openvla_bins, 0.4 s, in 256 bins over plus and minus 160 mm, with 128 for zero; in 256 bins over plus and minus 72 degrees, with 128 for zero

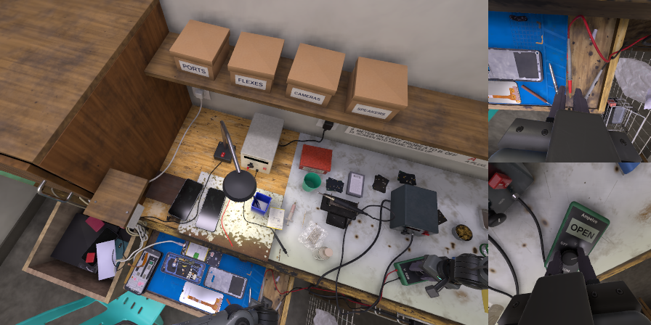R 611 379 816, 0 41 91, 74 61 -28, 31. L 58 510 820, 1 38 93, 90 39 -17, 18. Base. Head -6 66. Camera 1749, 0 -41 -91

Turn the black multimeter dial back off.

133 127 128 128 123 117 1 115 124 123 128 133 138 158 128 128 128 128 128
